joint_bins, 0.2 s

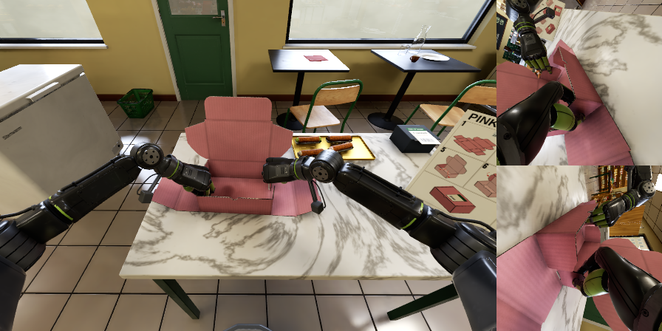R joints 54 38 -62 98 65 -45 -57, 560 -72 58, 64 5 -76, -6 100 1, 0, tips 15 40 123, 17 52 126, 7 45 63, -10 43 56, -22 41 51. L joints 55 45 -58 92 90 -64 -63, 506 154 30, 24 -1 -97, 4 100 0, 0, tips 13 -40 124, 25 -52 125, 7 -52 125, -10 -43 56, -22 -41 51. Torso joints 374. Base. Camera 103 0 548, 73 1 -69, 1 -100 0

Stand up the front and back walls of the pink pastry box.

128 128 128 128 128 128 128 0 127 127 128 128 127 127 128 128 128 128 128 128 128 128 128 128 128 128 128 128 128 128 0 130 128 127 128 129 127 128 128 128 128 128 128 128 128 128 128 128 128 128
